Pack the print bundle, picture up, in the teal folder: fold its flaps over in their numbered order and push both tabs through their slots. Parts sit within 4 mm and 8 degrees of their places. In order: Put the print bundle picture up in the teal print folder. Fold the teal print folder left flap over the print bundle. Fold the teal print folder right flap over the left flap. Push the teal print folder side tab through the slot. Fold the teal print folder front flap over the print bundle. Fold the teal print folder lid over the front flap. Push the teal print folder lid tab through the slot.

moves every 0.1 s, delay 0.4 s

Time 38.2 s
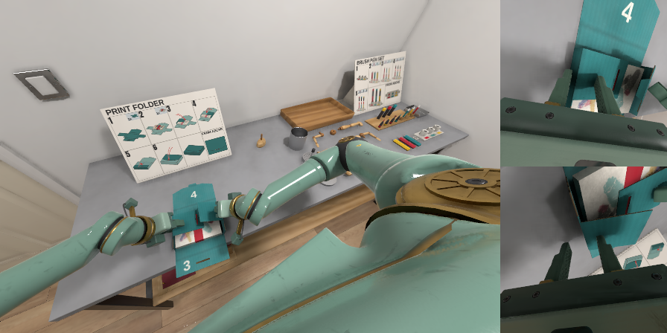C549 R477640317450578536414458472035e569581325 L440642300522588541587463532036e387574221

hold
hold
hold
hold
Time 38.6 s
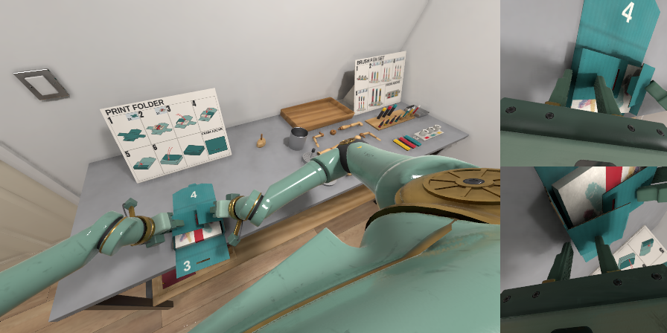C549 R472640315439572533420445475035e570582324 L440641299522589541587464532035e387573220

hold
L500499499
hold
L501499500
hold
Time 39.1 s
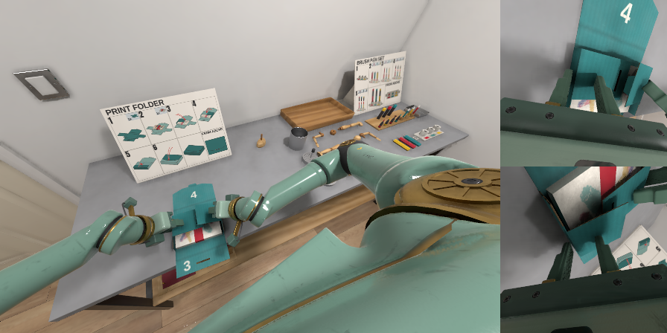C549 R472640315438572533421444475035e570582324 L440641300522589541588464532035e387573221

hold
hold
R499501500502499495500 L499500499
R498502499504499490500
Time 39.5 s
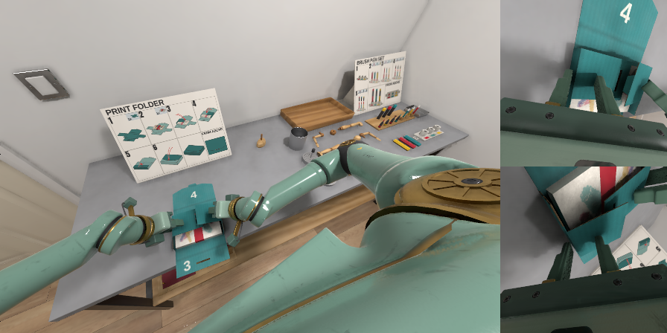C549 R472640315439572533421444475035e570582324 L440641300522589541588464532035e387573221

R497502499504499489500
R498501500503500490500
R499500500503500492500 L500500500
R499501499503500493500
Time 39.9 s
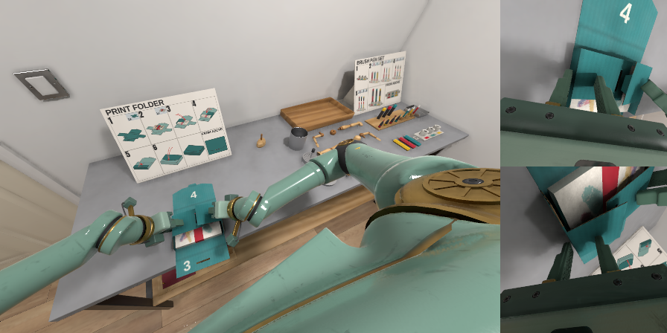C549 R472641315443575534418450473035e566583324 L440641299522589541588464532035e386573220

R499502500
R499502500500500498500
R500502500
R500501500
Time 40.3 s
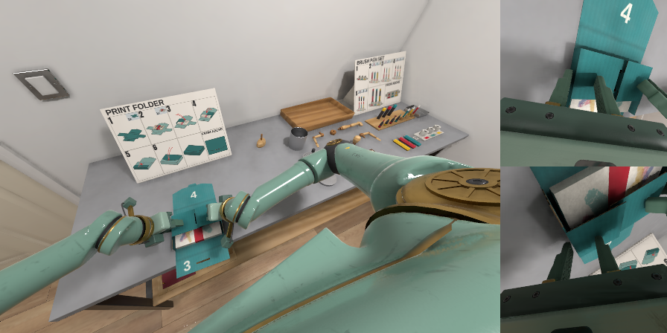C549 R471641315454580538412463470035e560583325 L440641299522589541588464532035e386573220

R501497500e500496502
R502493501e501495503
Re501497502
R501498500
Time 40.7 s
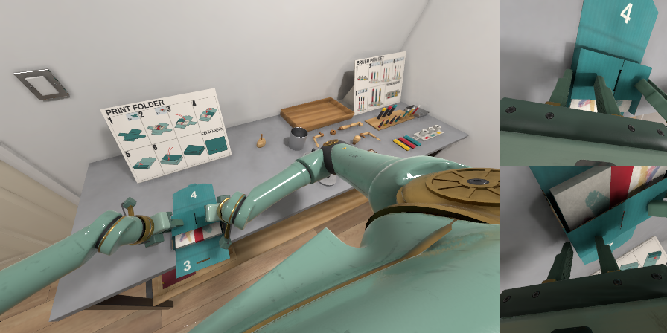C549 R471642315455581537411464470035e559584325 L440641299522589541588464532035e386573220

hold
hold
R503492500495505503500 L498486497498501495500
R506484500490509506500 L499474493495503489500
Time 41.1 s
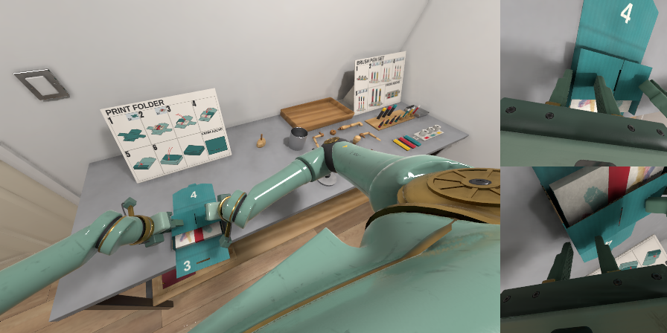C549 R471640315455581537411464471035e559582326 L440641299522589541588464532035e387573220

R504487500488511507500 L510480487494504486500
R500494503487511507465 L524493481494504485465
R493498508487511507500 L532501477494503484500
R488500512488511506500e499496503 L534503475494504485500
R483500517488510506500 L530506477494504485500
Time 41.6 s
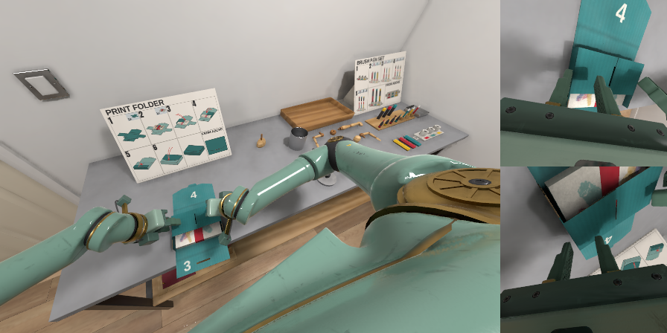C549 R473635315453582533412455485035e563581326 L441634297535587535583454531035e384569218

R480500522487510507500 L525509481493504485500
R477501525487511507500 L520516485493504485500
R476501527488511507500 L517520488494504486500
R475500527488510507500 L509514492497502491500
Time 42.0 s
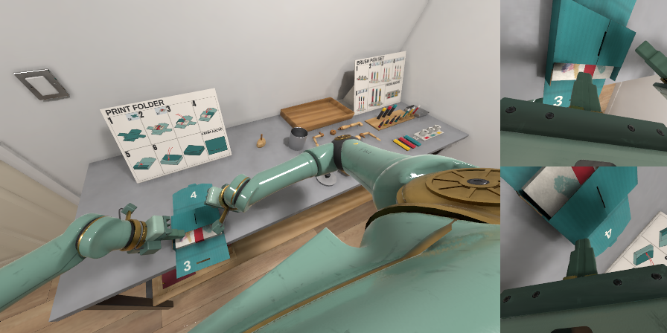C549 R469635319450583527415447506000e563580327 L453635288553581526575441531000e385574214

R476500527488510507500 L503505497
R477500524488511507500e484499502
R480501521489511506500
R483502518489511506500
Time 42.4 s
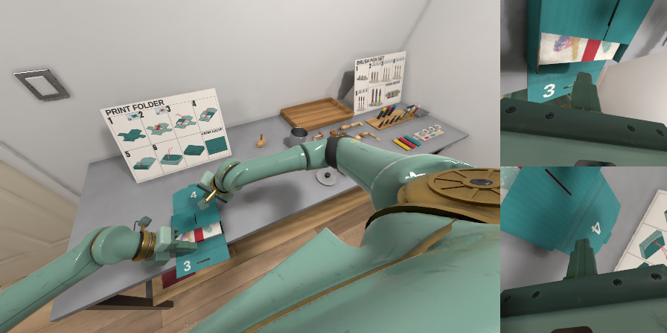C549 R459636330445581519424442531000e558580327 L462642282570569516562429533000e389581213

R485503516488511507500
R487505514488510507500
R488507513488510507500
R488508512488511507500
